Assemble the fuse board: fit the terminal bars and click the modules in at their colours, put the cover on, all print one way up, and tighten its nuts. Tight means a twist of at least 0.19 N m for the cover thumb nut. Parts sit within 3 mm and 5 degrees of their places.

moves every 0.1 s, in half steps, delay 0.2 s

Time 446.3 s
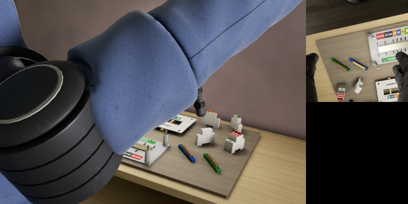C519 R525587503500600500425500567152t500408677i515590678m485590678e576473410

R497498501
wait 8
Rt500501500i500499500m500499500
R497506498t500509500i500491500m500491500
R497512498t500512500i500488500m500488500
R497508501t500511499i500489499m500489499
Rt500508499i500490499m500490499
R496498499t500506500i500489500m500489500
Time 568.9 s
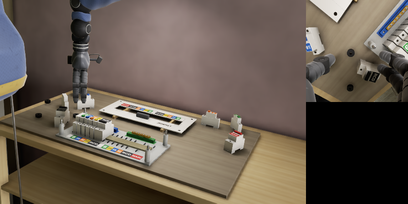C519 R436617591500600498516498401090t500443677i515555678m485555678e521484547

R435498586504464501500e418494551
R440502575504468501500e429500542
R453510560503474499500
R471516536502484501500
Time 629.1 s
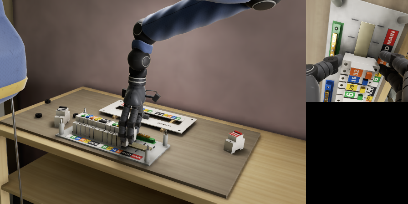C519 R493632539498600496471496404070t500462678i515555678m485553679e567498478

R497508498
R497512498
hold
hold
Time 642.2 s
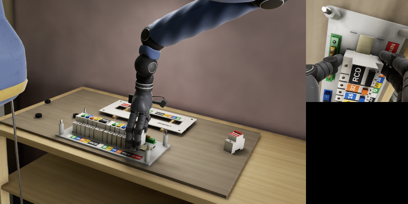C519 R499635536498600499472499404074t500461678i515557678m485557679e569496471

Rt500485499i500499500m500501499e503490495
Rt500487499i500497500m500498500
R498498499m500497500
Rt500497499m500498500
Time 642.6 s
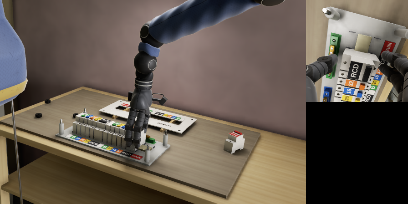C519 R499632535498600500472499404090t500447678i515559678m485560679e569494470

R498496499t500498499
R496486499
R495474497
R492456487
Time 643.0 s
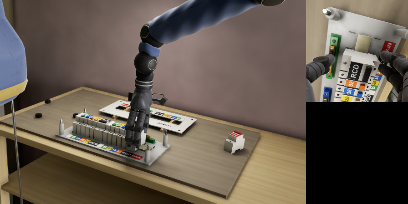C519 R499632535498600500472499404093t500442677i515557678m485557679e569494470

R486444471
R478452454
R476470443499500497500e506492470
R480488455e503496481
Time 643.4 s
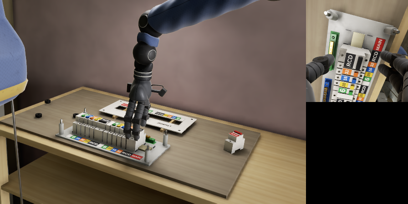C519 R497622531498600500472499404093t500441677i515557678m485557679e570491466

R486498471
R493508486
R496516495
R496522495
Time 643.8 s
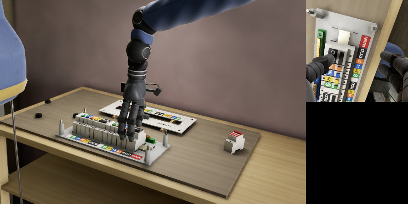C519 R494620522499600500472500404093t500441677i515557678m485557679e571490462

R499520494
R498520492
R499516494494500501500
Rt500504502
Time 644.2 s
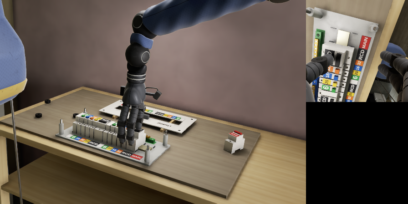C519 R494623522500600502472502404096t500439676i515557678m485557679e571492461

R499514497
Rt500505502
R499520494
R499524494t500505501
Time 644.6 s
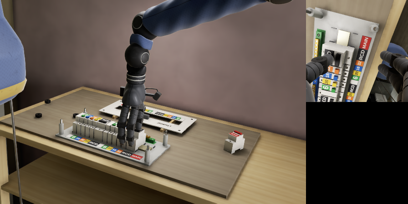C519 R494623522500600504472504404096t500439676i515557678m485557679e571493459

hold
Rt500506502
hold
hold
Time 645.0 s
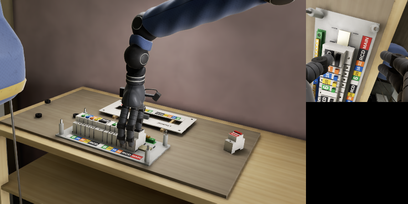C519 R494624522501600506472506404095t500439676i515557678m485557679e571493458

R499526494t500507501
R498530492
R498532492t500507501
hold
Rt500509502
